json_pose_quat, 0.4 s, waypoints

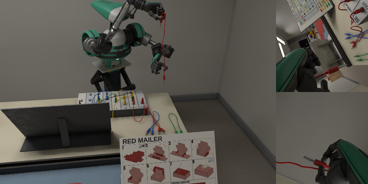R 582 4 624, 90 1 -44, -1 100 1, 2, tips 17 34 106, 18 57 107, 7 45 62, -10 43 56, -22 42 51. L 593 17 285, 91 5 -42, -1 99 11, 23, tips 16 -20 106, 17 -73 107, 6 -44 74, -10 -40 66, -21 -39 59. Base. Camera 1641 -987 924, -70 53 -48, 61 80 0
{"right": {"position": [0.582, 0.004, 0.624], "rotation": [0.528, -0.002, 0.849, 0.007], "gripper": 0.002, "thumb": [0.017, 0.034, 0.106], "index": [0.018, 0.057, 0.107], "middle": [0.007, 0.045, 0.062], "ring": [-0.010, 0.043, 0.056], "little": [-0.022, 0.042, 0.051]}, "left": {"position": [0.593, 0.017, 0.285], "rotation": [0.536, 0.025, 0.843, 0.048], "gripper": 0.023, "thumb": [0.016, -0.020, 0.106], "index": [0.017, -0.073, 0.107], "middle": [0.006, -0.044, 0.074], "ring": [-0.010, -0.040, 0.066], "little": [-0.021, -0.039, 0.059]}, "base": [0.000, 0.000, 0.000]}

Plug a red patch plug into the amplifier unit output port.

{"right": {"rotation": [0.529, -0.003, 0.849, 0.008], "gripper": 0.000, "thumb": [0.018, 0.041, 0.103], "index": [0.020, 0.050, 0.103], "ring": [-0.010, 0.044, 0.056]}, "left": {"position": [0.611, 0.014, 0.256], "rotation": [0.524, 0.025, 0.850, 0.046], "gripper": 0.016, "thumb": [0.017, -0.024, 0.106], "index": [0.017, -0.069, 0.106], "middle": [0.007, -0.044, 0.073], "ring": [-0.010, -0.040, 0.065]}}
